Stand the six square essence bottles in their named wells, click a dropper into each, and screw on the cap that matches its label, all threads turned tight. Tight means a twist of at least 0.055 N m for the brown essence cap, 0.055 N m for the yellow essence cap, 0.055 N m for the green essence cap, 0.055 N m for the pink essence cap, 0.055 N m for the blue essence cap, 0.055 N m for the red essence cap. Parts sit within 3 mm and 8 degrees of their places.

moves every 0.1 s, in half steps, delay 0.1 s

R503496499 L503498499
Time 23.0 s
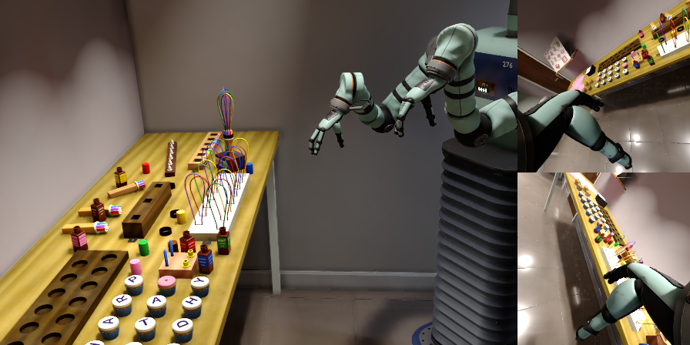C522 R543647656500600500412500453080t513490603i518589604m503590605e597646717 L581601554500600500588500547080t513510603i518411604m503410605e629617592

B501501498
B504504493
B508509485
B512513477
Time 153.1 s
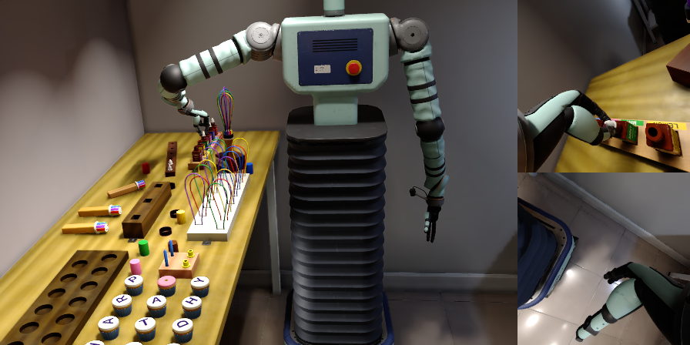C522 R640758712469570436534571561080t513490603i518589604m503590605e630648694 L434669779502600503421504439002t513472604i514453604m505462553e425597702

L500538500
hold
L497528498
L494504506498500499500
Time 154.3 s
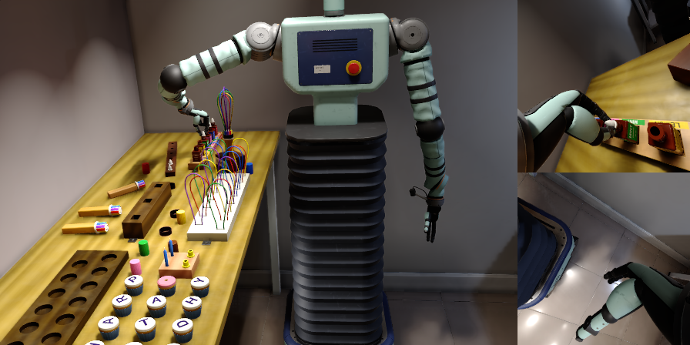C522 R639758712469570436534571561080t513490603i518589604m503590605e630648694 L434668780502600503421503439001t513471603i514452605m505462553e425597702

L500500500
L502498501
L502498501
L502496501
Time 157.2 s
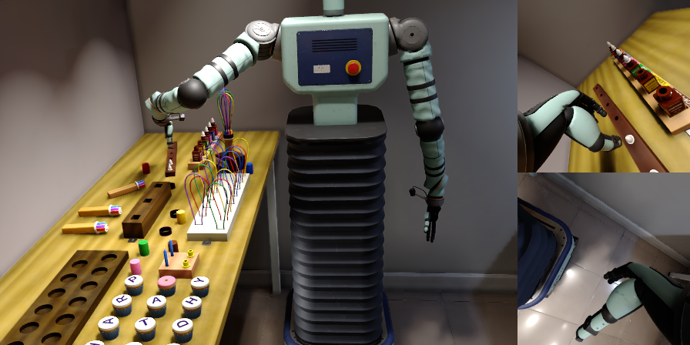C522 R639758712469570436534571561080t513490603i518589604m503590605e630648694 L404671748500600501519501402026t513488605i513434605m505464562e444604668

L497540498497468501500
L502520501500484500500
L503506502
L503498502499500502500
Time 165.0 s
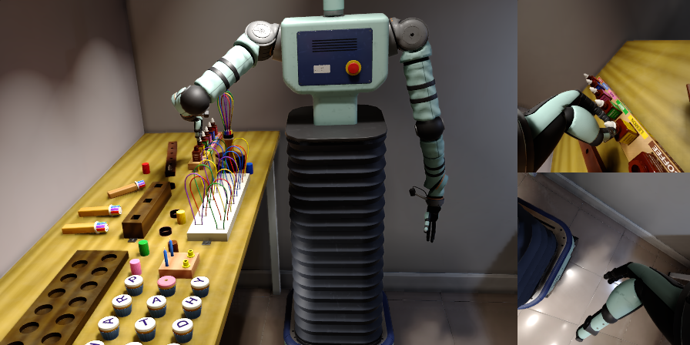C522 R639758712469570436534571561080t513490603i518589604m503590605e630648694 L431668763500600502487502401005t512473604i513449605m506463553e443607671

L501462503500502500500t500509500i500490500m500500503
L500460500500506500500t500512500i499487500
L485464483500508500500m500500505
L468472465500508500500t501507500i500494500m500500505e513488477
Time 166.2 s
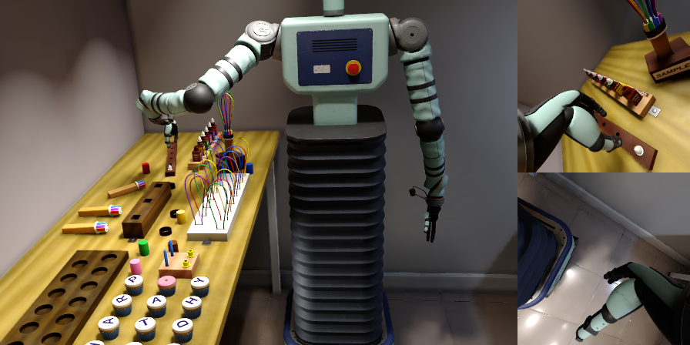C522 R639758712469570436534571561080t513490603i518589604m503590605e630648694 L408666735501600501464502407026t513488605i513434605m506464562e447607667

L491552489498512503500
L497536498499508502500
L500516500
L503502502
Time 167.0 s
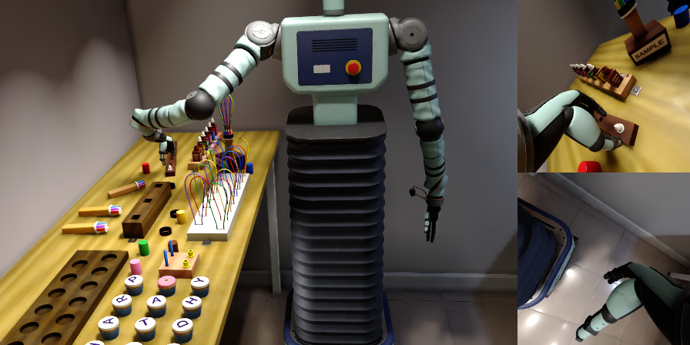C522 R639758712469570436534571561080t513490603i518589604m503590605e630647694 L405677733500600501457501410025t513487605i513435605m506464562e447612671

L505524511t500487500i500512500
L504528508t500488500i501514500
L504524505t500490500i500508500
L503514502t500495500i500506500
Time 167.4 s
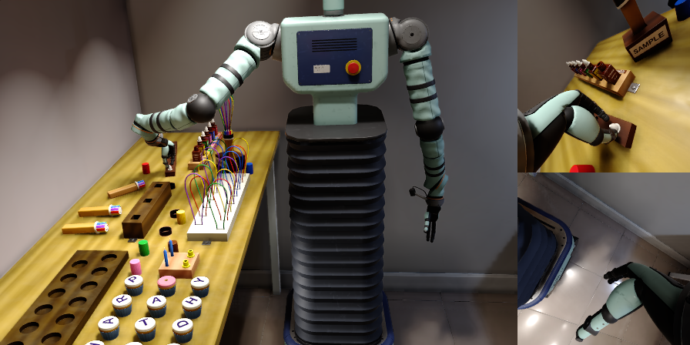C522 R639758712469570436534571561080t513490603i518589604m503590605e630647694 L406683734501600501457501410005t513473605i513448606m506464562e448615674

L503504502t500498499i500504499
L502500501t500497499i500502499
hold
L501496503t500498499i500503499
L501492503t501494498i501508498m500500499
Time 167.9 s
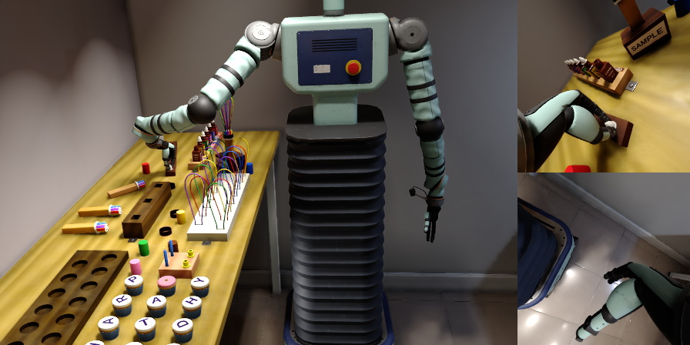C522 R639758712469570436534571561080t513490603i518589604m503590605e630647694 L406684734500600501457501410002t512472605i513450606m506464562e448616674

L502482501t501490497i502512496m500500497
L503470502t501488496i502513495
L505452503m500500497
L508436506i502512496m500500497
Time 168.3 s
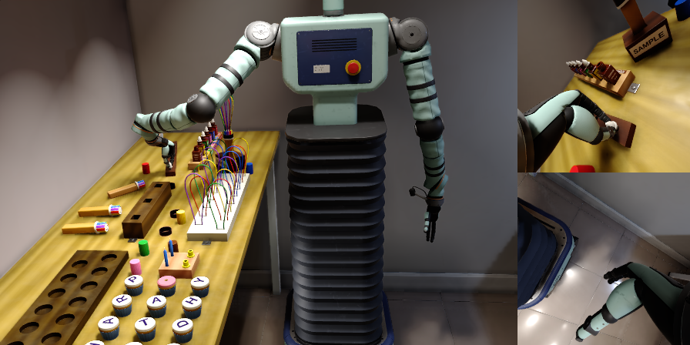C522 R639758712469570436534571561080t513490603i518589604m503590605e630647694 L406681734500600500457500410001t513472604i513452605m506464560e448614673

L523426515500498500500
L541424525500496500500m500500497
L558438536500496500500
L571460545e514500486
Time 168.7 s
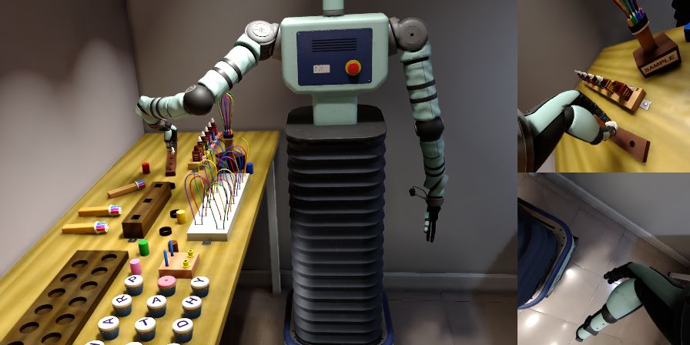C522 R639758712469570436534571561080t513490603i518589604m503590605e630647694 L411666737500600500459500409001t513471604i513452606m506463557e447605666

L574482544501496498500t501490497i502511496m500500498e522524495
L566496541i502510496e519526500
L547508531500498500500m500499498e511522505
L530516520t501491497e508518506
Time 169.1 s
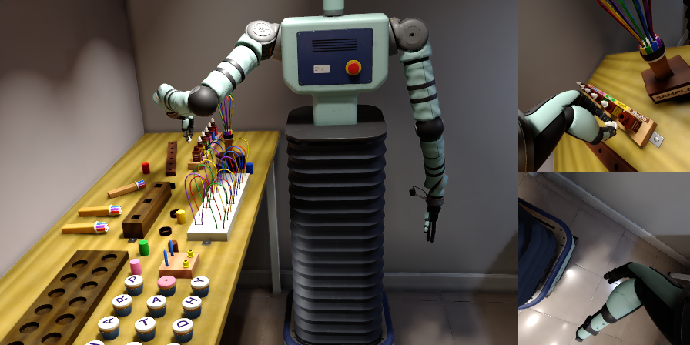C522 R639758712469570436534571561080t513490603i518589604m503590605e630647694 L426661746500600500461500408001t512471604i514452605m506463554e451607664

L515508510t501489497i501511496e505510503
L505500503e502502501
Lt502488496i502512496e502502501
hold
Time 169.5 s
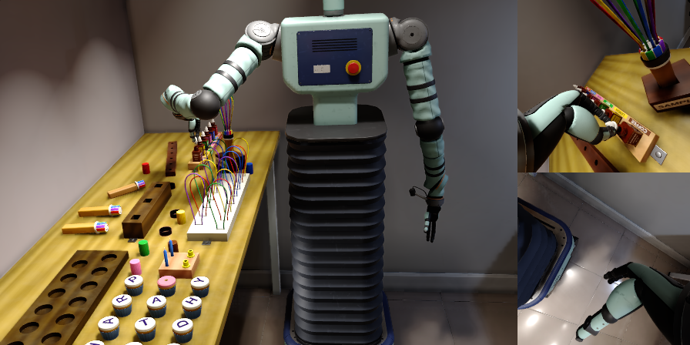C522 R639758712469570436534571561080t513490603i518589604m503590605e630647694 L430663748499600500462500408002t512471604i513452605m506462553e452610665

Lt502489497i502511496
L502500501497500498500t501491497i501510496
L498504503487500494500t501493498i501509497
L498508506477500492500i501507498
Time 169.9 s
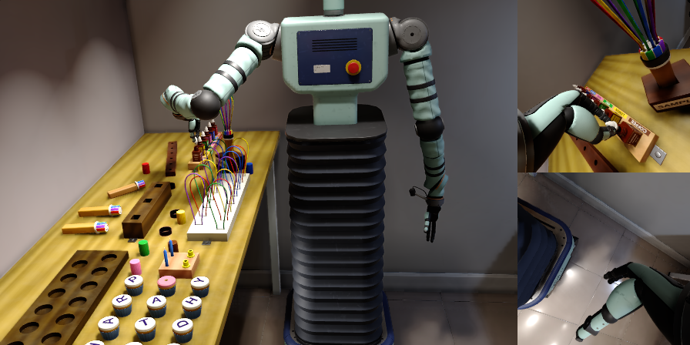C522 R639758712469570436534571561080t513490603i518589604m503590605e630647694 L430664748501600498462498408002t513471604i513452605m506462553e450609666

L499508509476498493500i501508498
L498504511479500496500i501508497
L499502509488500497500t501493498
L500500507t501495499i501506498m500500501
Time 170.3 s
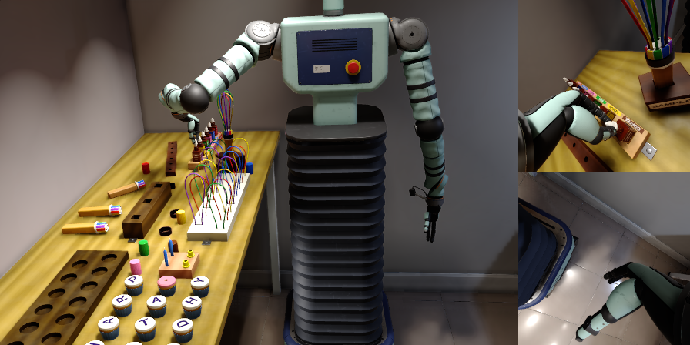C522 R639758712469570436534571561080t513490603i518589604m503590605e630647694 L429666749506598481461485409002t513472604i513452606m506462553e442605672

L502498504503500502500t501494498
L502500501509500504500t501491497i502508497
L503502495520500506500
L503502492526500505500i501510496m500500499
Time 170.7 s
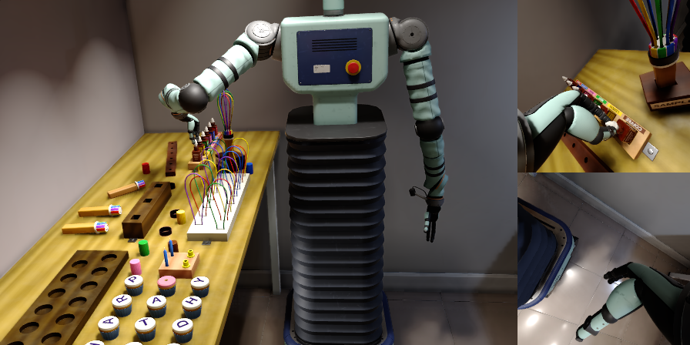C522 R639758712469570436534571561080t513490603i518589604m503590605e630647694 L429666750505599484462487408002t513472604i514451606m506462554e443606671

L502500494517500504500t501489497i501512496
hold
Lt501488496
L501498503500500500500t501489496
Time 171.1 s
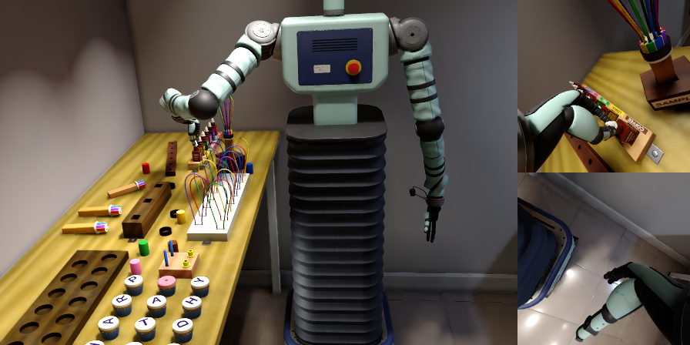C522 R639758712469570436534571561080t513490603i518589604m503590605e630647694 L429667749502600496462497408002t513471604i513452605m506462553e450610667

Lt501490497i502510496
L502498501t500493498i501508497
L503502499506500502500
L504508498511500502500t500491497i501509497
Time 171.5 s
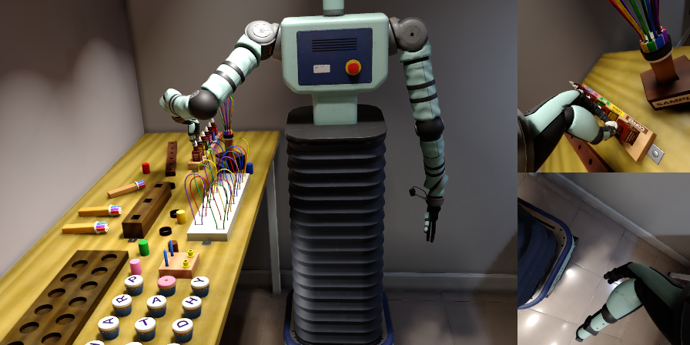C522 R639758712469570436534571561080t513490603i518589604m503590605e630647694 L429667749502600497462498408002t513472604i513452605m506463553e450611667

L503514499508500503500t501489497i502510497
L502524501i502511496
L502528501t502488497i502512496
L499532502t502488496
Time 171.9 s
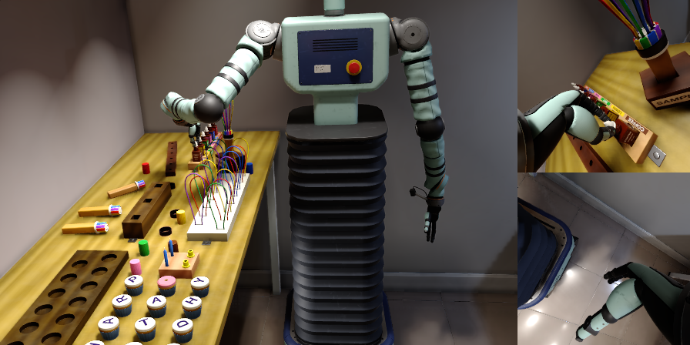C522 R640758712469570436534571561080t513490603i518589604m503590605e630647694 L430669749500600503462503407001t512471604i514452605m506463553e454613666

L499532502
L497530501
L497518501
L497506501e506506499
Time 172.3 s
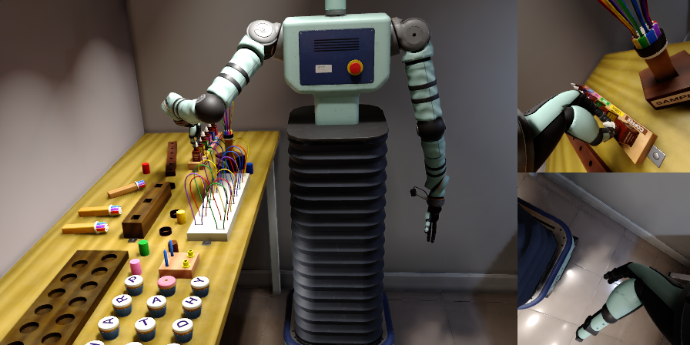C522 R640759712468570436534572561080t513490603i518589604m503590605e630647694 L430669749500600503462503408001t511472604i514453605m506463553e454614666

L497494501
L500486500
L502488501i502512495
hold
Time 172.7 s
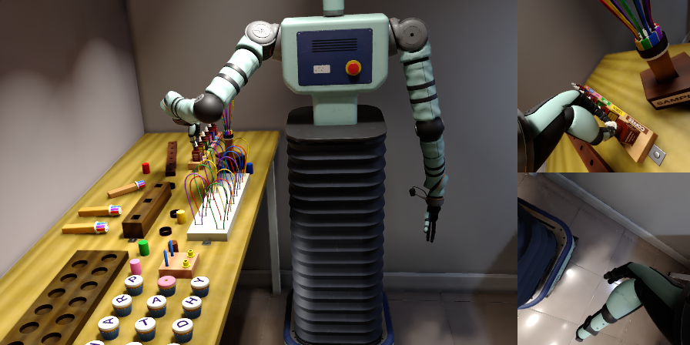C522 R639758712469570436534572561080t513490603i518589604m503590605e630648694 L429668749501600502462502408002t512472604i513452606m506463553e454613665

Lt501489497i502511496
Li502511496
hold
L501494503
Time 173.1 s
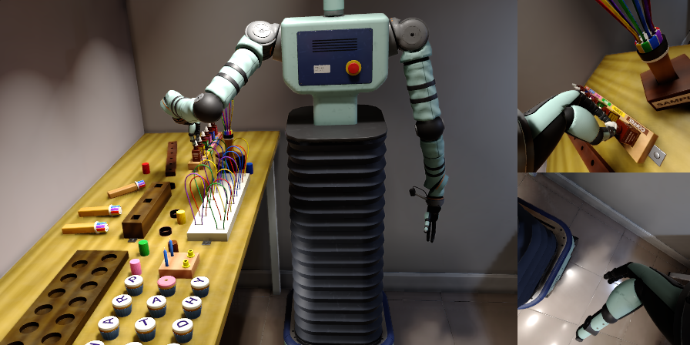C522 R639758712469570436534571561080t513490603i518589604m503590605e630648694 L430667748501600502462502408002t512472604i514452605m506463553e454613665

L501492503
L501492503
hold
L502496501t501490497i502510496
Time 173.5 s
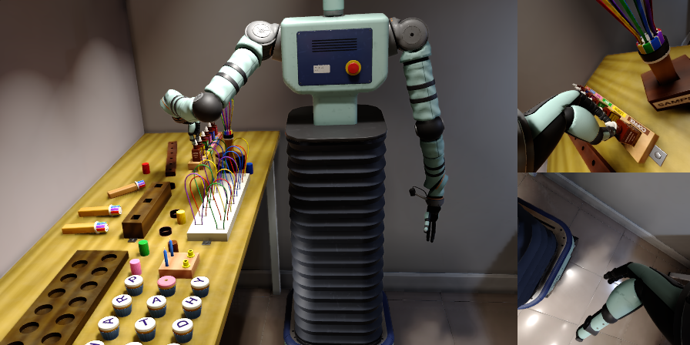C522 R639758712469570436534571561080t513490603i518589604m503590605e630648694 L429666749501600502462502408002t512472604i514452605m506463553e453612665

hold
hold
hold
Lt501488496i501512496
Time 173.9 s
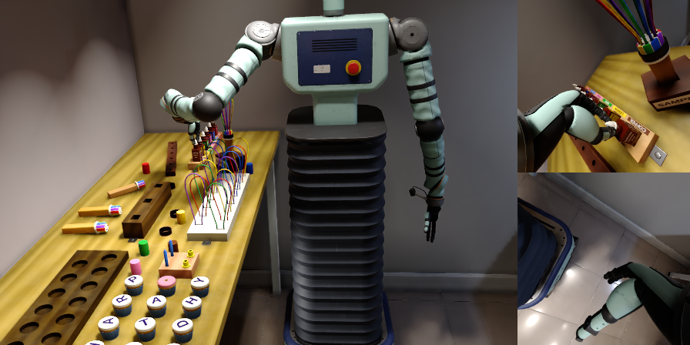C522 R639758712469570436534571561080t513490603i518589604m503590605e630648694 L430666748501600502462502408002t512472604i514452605m506463553e453612665

L501500503t500492498i500508498
L502508501t500498500i500502500
L502512501t501501500i501500500
Lt501501500i501499500
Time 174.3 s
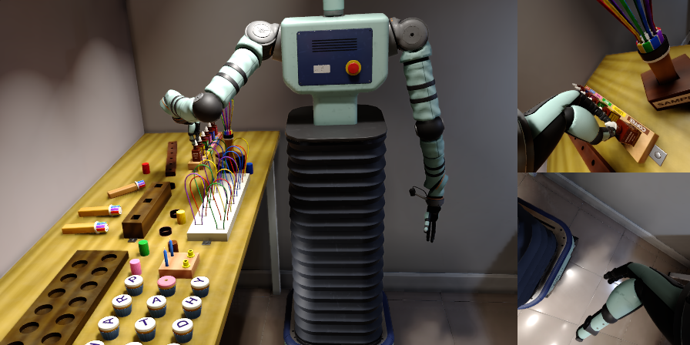C522 R639758712469570436534571561080t513490603i518589604m503590605e630648694 L430668748501600502462502408003t512473605i514451606m506463553e454613666

L502494501t500502499i500498499
L502476501t500503499i500497499
L501462503t500507500i500492500m500501502
L501458503501504498500t500511500i499487500m500500505
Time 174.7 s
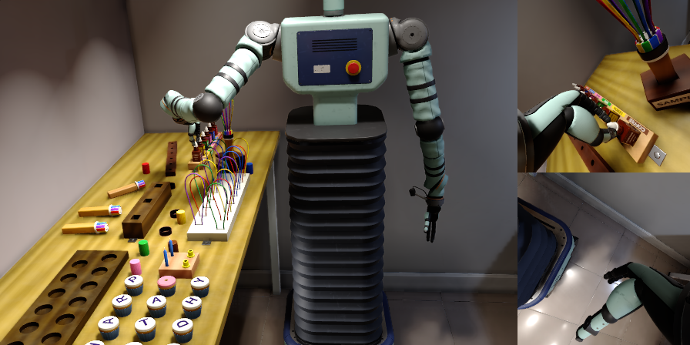C522 R639758712469570436534571561080t513490603i518589604m503590605e630648694 L430666748501600502462502408006t512475604i514450605m506463553e453612665

L494460501498506499500t500515500i499484500m500500506
L473468497496506502500t500513500i499485500m500500505
L449476493493508503500m499500504
L430486490493510503500m499500503e462480525
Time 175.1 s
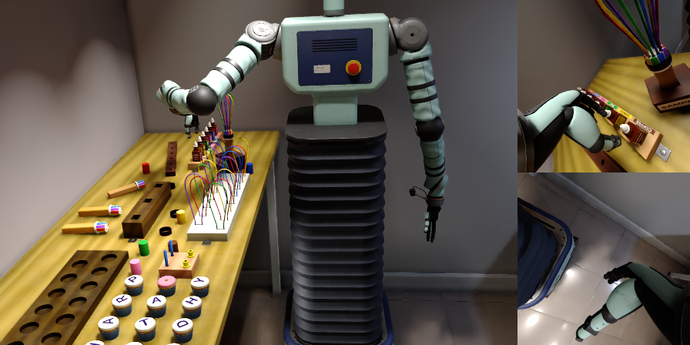C522 R639758712469570436534571561080t513490603i518589604m503590605e630648694 L425658748500600500458500409031t512490604i513431606m506463559e446604666

L415494487492512504500e461486534
L411500486492512504500e462490540
L412504488492512504500m500500501
L415514487491512506500
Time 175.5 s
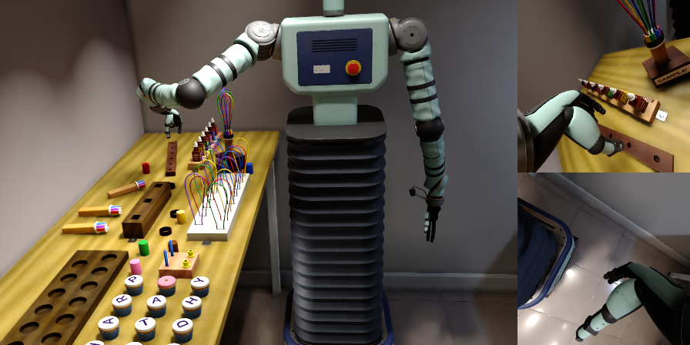C522 R639758712469570436534571561080t513490603i518589604m503590605e630648694 L409657745498600496451495413034t512493604i513428606m505463562e440602672

L418524486491512506500
L422536487493512507500
L435548490493512507500
L454560494492512509500
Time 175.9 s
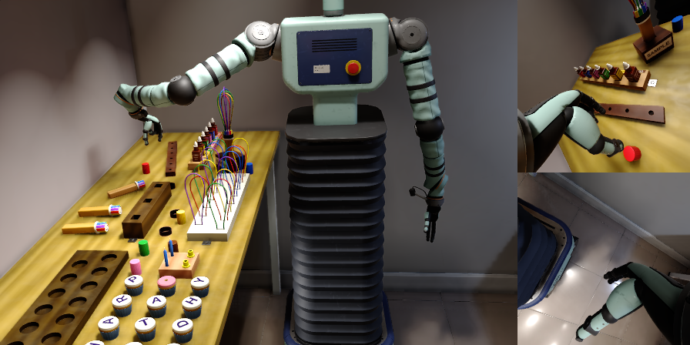C522 R639758712469570436534571561080t513490603i518589604m503590605e630648694 L388664741494599491442489419035t512493604i513428605m505463562e431604689

L471560497492512509500
L488548499491510506500
L499532502493506507500
L502514501
